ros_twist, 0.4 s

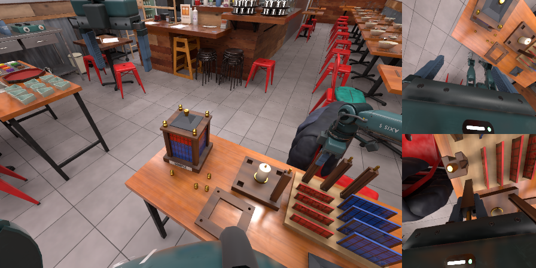R 583 -358 161, 0 0 -100, -92 38 0, 24. L 476 263 510, 0 0 -100, 0 -100 0, 110. Base. Camera 112 14 646, 74 13 -66, 17 -99 0

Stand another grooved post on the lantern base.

right_twist: {linear: {x: 0.001, y: 0.018, z: 0.114}, angular: {x: 0.00, y: 0.00, z: 0.00}}
right_gripper: {position: 0.000}
left_twist: {linear: {x: 0.000, y: 0.000, z: 0.000}, angular: {x: 0.00, y: 0.00, z: 0.00}}
left_gripper: {position: 0.110}
cmd_vel: {linear: {x: 0.000, y: 0.000}, angular: {z: 0.000}}
